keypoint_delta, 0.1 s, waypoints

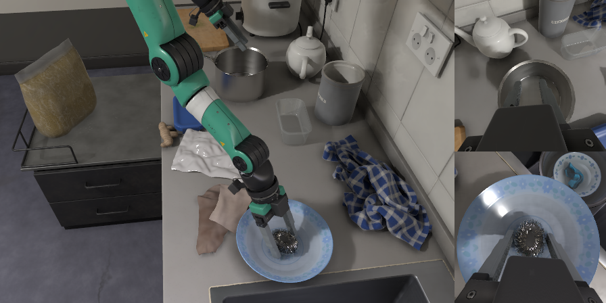R 134 773 464, 35 89 -30, -64 0 -77, 60. L 54 632 1097, 64 76 -8, -12 0 -99, 32. Base. Camera 799, 0 72 70, 100 0 0

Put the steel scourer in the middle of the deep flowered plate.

R500499500513500516487500484 L501500500499501499500500499 B500500500
